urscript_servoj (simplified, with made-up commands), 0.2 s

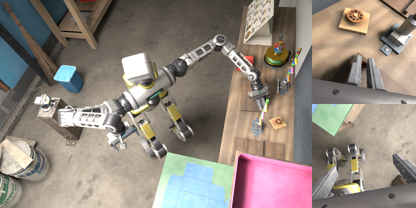R joints -3 131 39 107 -39 103 -141, 298 -272 353, 0 0 -100, 0 -100 0, 110. L joints 74 93 -93 90 -61 31 -39, 465 511 32, 67 -21 -71, -29 -96 0, 12. Torso joints 264. Base. Camera 863 -241 1388, -52 16 -84, 55 82 -19
right: servoj([-0.0534, 2.2888, 0.6882, 1.8650, -0.6831, 1.7995, -2.4537])
right: rq_move(0)
left: servoj([1.2843, 1.6220, -1.6203, 1.5733, -1.0632, 0.5363, -0.6853])
left: rq_move(228)
set_torso([0.264])
set_base([0.000, 0.000, 0.0000])

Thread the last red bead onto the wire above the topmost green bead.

right: servoj([-0.0526, 2.2878, 0.6880, 1.8656, -0.6833, 1.7998, -2.4536])
left: servoj([1.2922, 1.6312, -1.6025, 1.5830, -1.0846, 0.5583, -0.6611])
left: rq_move(235)
set_base([0.000, 0.000, -0.0002])
